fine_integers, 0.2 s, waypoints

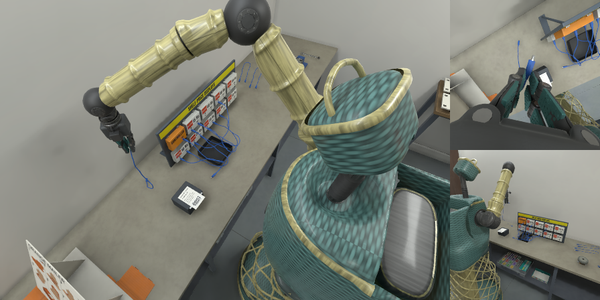R 759 80 1234, 4 -5 -100, -73 -68 0, 11. Base. Camera 147 337 1912, 33 -49 -81, -86 -51 -4
75875,8028,123415,28569,-12376,874,1060,0,0,0

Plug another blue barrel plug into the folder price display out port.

75489,7979,130193,29155,-11001,890,0,2,0,-4
